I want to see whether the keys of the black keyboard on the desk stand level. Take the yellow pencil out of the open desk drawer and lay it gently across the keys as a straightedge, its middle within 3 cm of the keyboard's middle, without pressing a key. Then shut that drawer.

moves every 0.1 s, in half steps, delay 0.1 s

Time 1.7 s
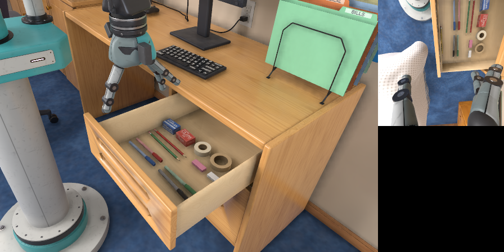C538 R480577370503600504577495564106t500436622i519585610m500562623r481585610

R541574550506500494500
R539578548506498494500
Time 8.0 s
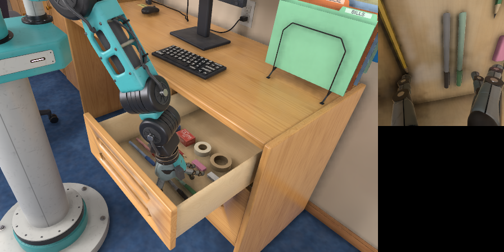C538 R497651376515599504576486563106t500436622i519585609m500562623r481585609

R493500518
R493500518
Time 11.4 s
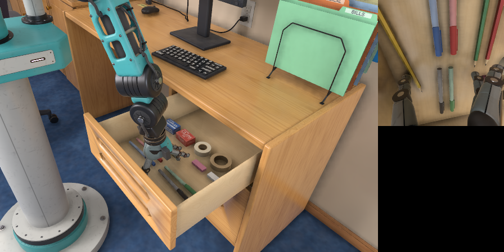C538 R488651395511599509576486563106t500436622i519585609m500562623r481585609

R470502528
R458500531502498502500
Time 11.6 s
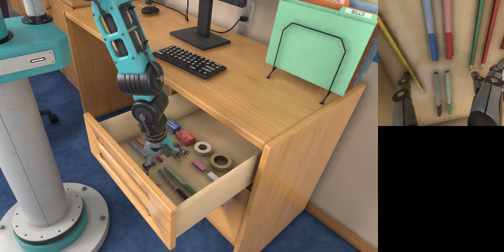C538 R485651398510599510576486563106t500436622i519585609m500562623r481585609

R454500531504498502500
R460500530504500502500
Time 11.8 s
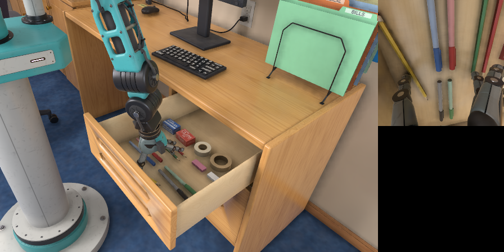C538 R480651402509599511576486564106t500436622i519585609m500562623r481585609

R468500532504500502500
R480502535
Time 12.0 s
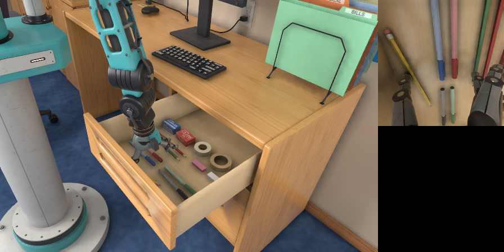C538 R477651405509599512576486564106t500436622i519585609m500562623r481585609

R492502535502500502500
R506500532
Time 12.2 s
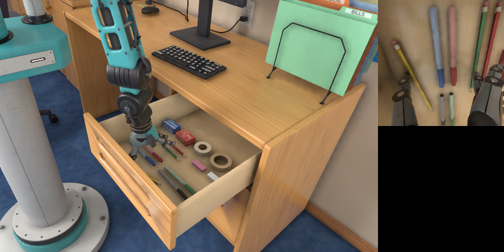C538 R476651409508599512576486564106t500435622i519585609m500562623r481585609

R516500529
R518500525
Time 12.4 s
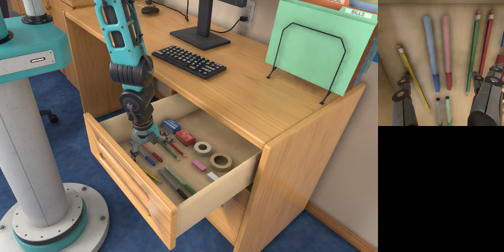C538 R477651412508599513576486564106t500435622i519585609m500562623r481585609

R515502519
R511500511
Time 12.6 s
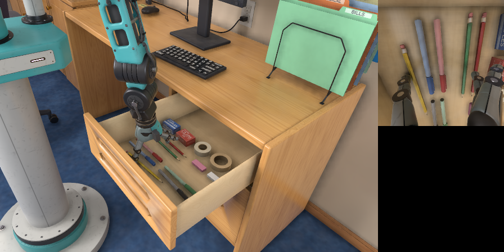C538 R479651414508599513576486564106t500435622i519585609m500562623r481585609

R504500504
hold
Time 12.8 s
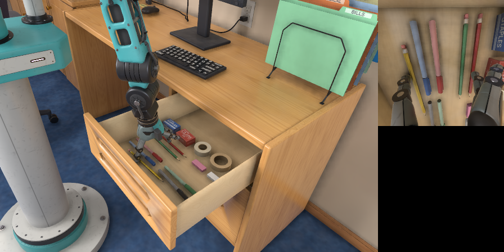C538 R480651415508599513576486564106t500435621i519585609m500562623r481585609

Rt500501501
R500498498t500503501i500501499m500499500r500501499
R496486496t500506500m500495500
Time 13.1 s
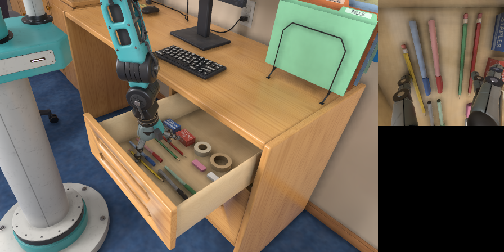C538 R480651414508599513576486564106t500436622i519585609m500562623r481585609

R492472492t500509500m500492500
R492472492t500510499m500490500
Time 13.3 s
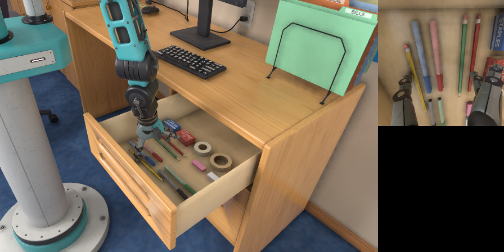C538 R479648414508599513576486563101t500441623i519585610m500557624r481585610

R491478490t500510499m500490499
R491488490498498502500t500508499m500489499
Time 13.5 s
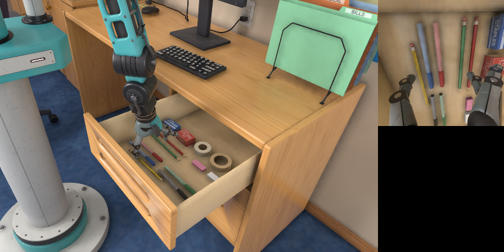C538 R478646413508599513576486563089t500447622i519585610m500551624r481585610

R493492490t500507500m500489497
R495496490498498502500t500506500m500489493
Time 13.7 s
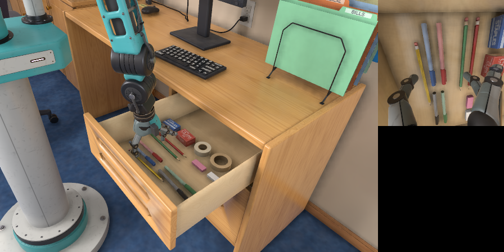C538 R477645412507599512576487564078t500451622i519585610m500544622r481585610

R495500490496500502500t500506498m500489489
R495502490496500502500t500507495m500490488
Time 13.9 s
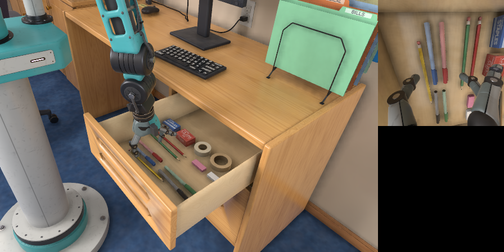C538 R477644411506599511575488564067t500454622i519585610m500536617r481585610

R495502490496498500500t500508492m500490492
R495502490496498500500t500509490m500490496
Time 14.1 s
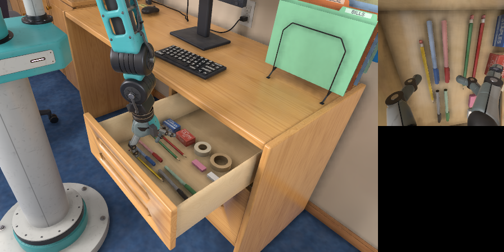C538 R476645410506599510575489565056t500459619i519585610m500529610r481585610

R495502490496498502500t500510489m500490499
R497502490496498502500t500510492m500495500
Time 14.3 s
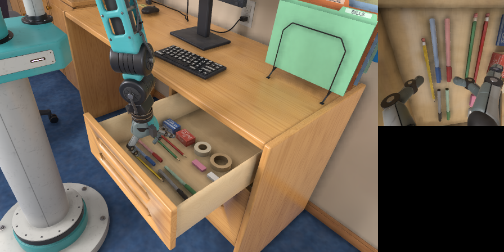C538 R476645409505600508575491566044t500466612i519585610m500524609r481585610

R497500488496498502500t500508496m500495500
R495500490496498502500t500506499m500496500
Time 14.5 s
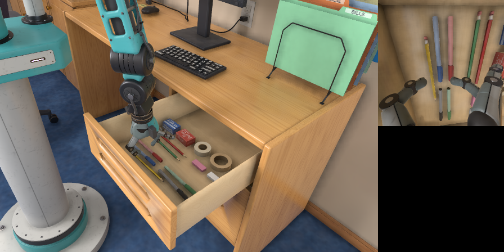C538 R475645407504600507574492567036t500471608i519585610m500521609r481585610

R495502490496500500500t500506500
R495502490496500500500t500507500
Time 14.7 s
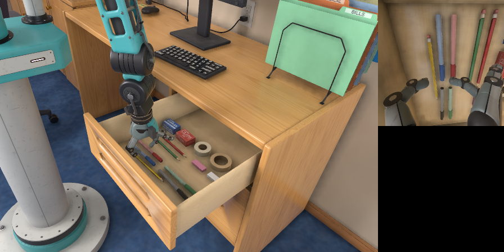C538 R475645406504600506574493567030t500474607i519585610m500519609r481585610

R495502490496498502500
R497502490496498502500t500504500
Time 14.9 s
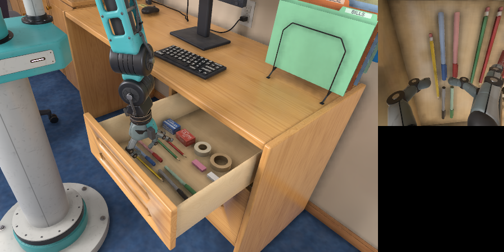C538 R474645405503600504574495567026t500477608i519585610m500518609r481585610

R498502492496498502500t500503500
Rt500500499i500501499m500497499r500501499
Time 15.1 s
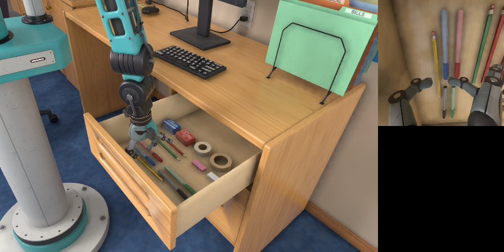C538 R474645404503600503573496568024t500479608i519585610m500518609r481585610

R500500498t500503498i500499501m500492497r500499501
Rt500502500i500501499m500500501r500501499
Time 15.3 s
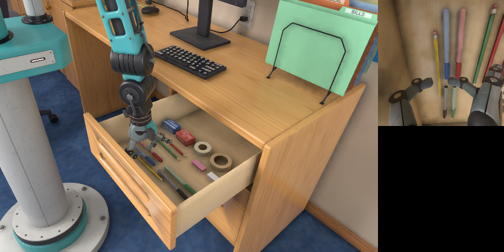C538 R474645404502600503573497568021t500480607i519585610m500515608r481585610

Ri500502498m500502501r500502498
R502502498i500502498r500502498
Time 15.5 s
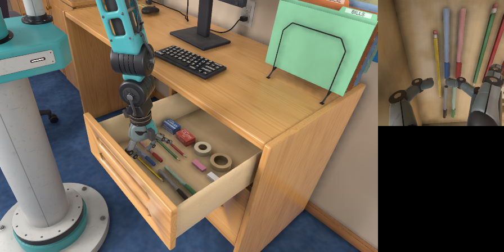C538 R474645404502600503573497568020t500481607i519585610m500515609r481585610

R509510485i500502498r500502498
R516518471
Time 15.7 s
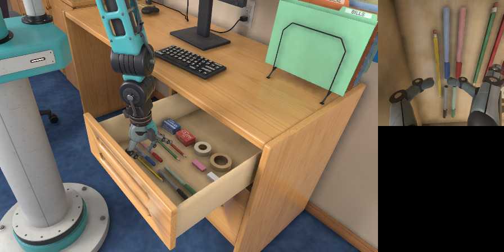C538 R475646403502600503573497568021t500481608i519584610m500517609r481584610

R520522465
R520524469
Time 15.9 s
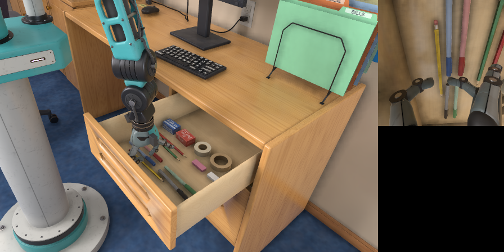C538 R477649399502600503573497568021t500481608i519584610m500517609r481584610

R515524477
R509522485
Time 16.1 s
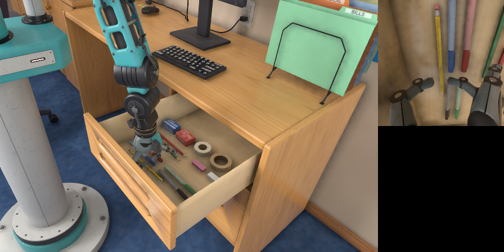C538 R479651396502600503573497568021t500481608i519584610m500517609r481584610

R504520494
R502522498
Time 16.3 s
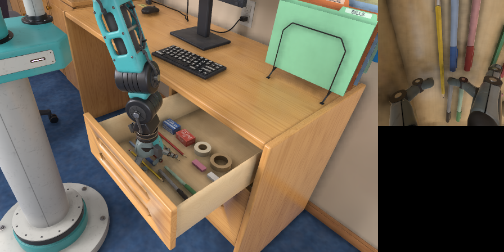C538 R479654396502600503573497568021t500481608i519584610m500517609r481584610

R502520500
R500516500
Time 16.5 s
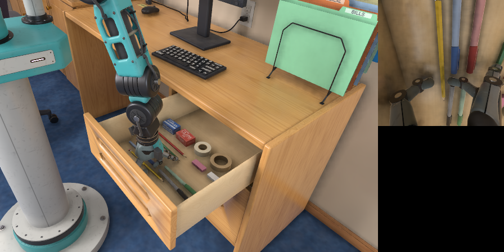C538 R479656395502600503573497568021t500481608i519584610m500517609r481584610

R500510500
hold
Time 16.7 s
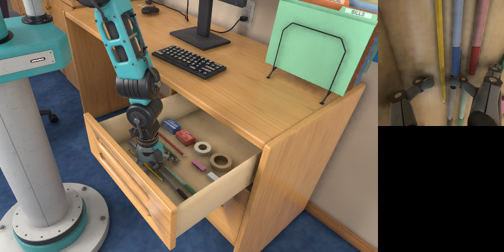C538 R479657395502600502573497568021t500482607i519584610m500517609r481584610

hold
Rt500503501m500497500
Rt500504501m500495500
hold
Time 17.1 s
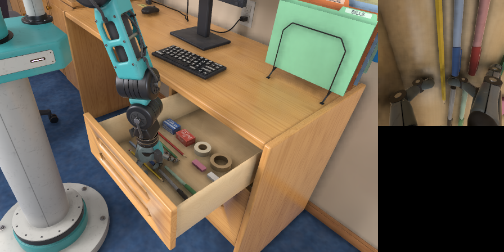C538 R479657395502600502573497568019t500483606i519584610m500516609r481584610

R500504502t500503501m500495500
Rt500503501m500496500
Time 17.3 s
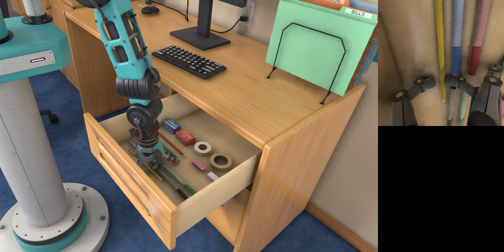C538 R479657395502600502573497568013t500485606i519584610m500513609r481584610

Rm500496500
Rt500503501m500496500
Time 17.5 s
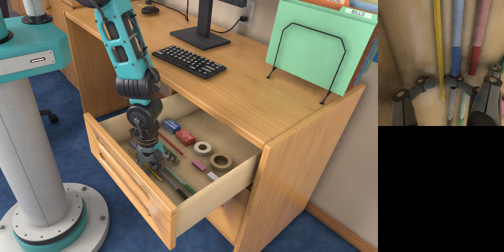C538 R479657395502600502573497568010t500486607i519584610m500510609r481584610

Rt500503501m500496500
Rt500503501m500496500
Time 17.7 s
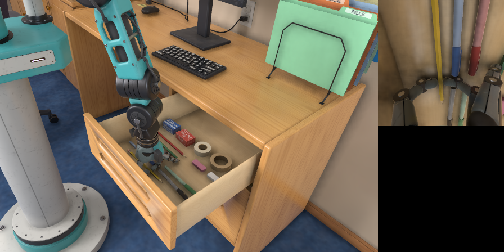C538 R479657395502600502573497568006t500487607i519584610m500508609r481584610

Rt500499501m500500501
Rt500500499i500501499m500497499r500501499
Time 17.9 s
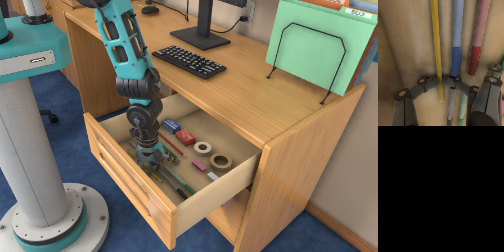C538 R479657395502600502573497568004t500488607i519584610m500507609r481584610

Rt500502499i500499501m500494497r500499501
Rt500503499i500496504m500493496r500496504
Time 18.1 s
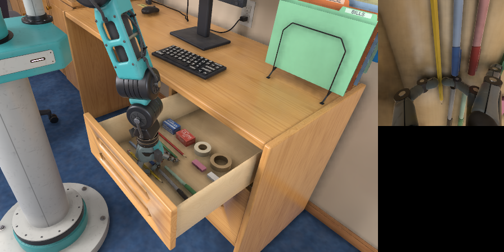C538 R479657395502600502573497568004t500488606i519584611m500507608r481584611

Ri500494505r500494505
R500500500t500505499i500494505m500493497r500494505
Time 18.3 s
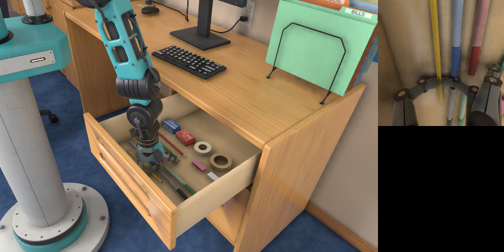C538 R479657395503600503573496568003t500488606i519582612m500506608r481582612

R498492500
R498480500i500494504r500494504
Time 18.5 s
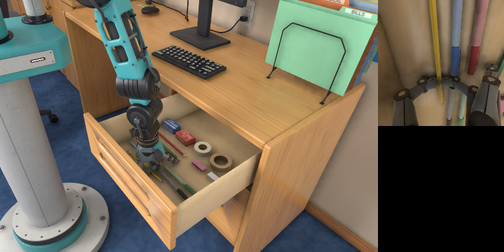C538 R479656395503600503573496568003t500489607i519579614m500506609r481579614

R500470500
R500456502t500505498i500497502m500492495r500497502
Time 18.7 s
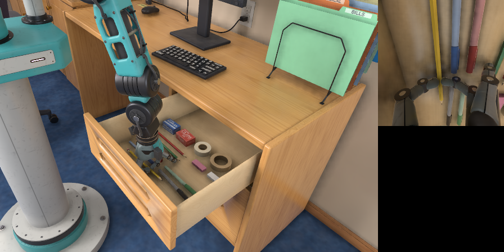C538 R479653395503600503573496568003t500489607i519575617m500506609r481575617

R502442502i500495503r500496503
R502428502
